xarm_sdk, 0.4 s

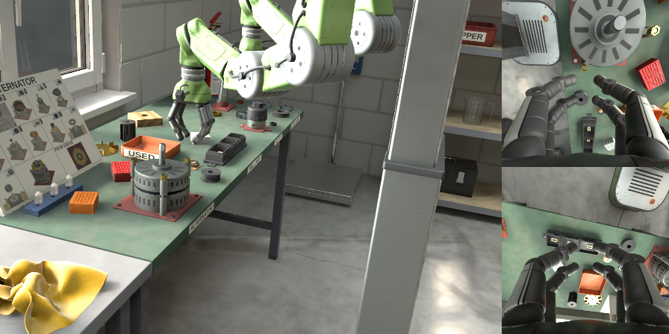R 398 -413 241, 0 0 -100, -24 97 0, 23, tips 18 -19 146, 18 20 147, -18 19 146, -18 -19 147. L 443 -95 166, 0 0 -100, 100 0 0, 23, tips 19 19 146, 18 -19 146, -18 -19 146, -18 19 146. Base. Camera -106 1170 614, 27 -90 -36, -95 -31 8
right.set_servo_cartesian([397.8, -413.3, 241.1, 180.0, -0.2, -166.3])
right.set_gripper_position(155)
right.move_thumb(18.2, -19.4, 146.3)
right.move_index(18.4, 19.6, 146.5)
right.move_middle(-18.4, 19.0, 146.4)
right.move_ring(-18.4, -18.9, 146.6)
left.set_servo_cartesian([442.8, -95.3, 166.0, -179.9, 0.0, 89.9])
left.set_gripper_position(154)
left.move_thumb(18.6, 19.4, 146.0)
left.move_index(18.4, -19.4, 146.5)
left.move_middle(-18.4, -19.0, 146.5)
left.move_ring(-18.4, 19.0, 146.4)
base.move(0.0, 0.0, 0.0)

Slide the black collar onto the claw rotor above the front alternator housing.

right.set_servo_cartesian([397.6, -412.0, 241.7, 180.0, -0.2, -166.3])
right.set_gripper_position(157)
right.move_thumb(18.4, -19.8, 146.3)
right.move_index(18.4, 20.0, 146.9)
right.move_middle(-18.4, 18.4, 146.4)
right.move_ring(-18.4, -19.2, 146.7)
left.set_servo_cartesian([442.5, -94.2, 165.9, -179.9, 0.0, 89.9])
left.move_index(18.4, -19.3, 146.5)
left.move_middle(-18.4, -18.4, 145.7)
left.move_ring(-18.4, 18.4, 145.7)
base.move(0.0, -6.7, 0.0)
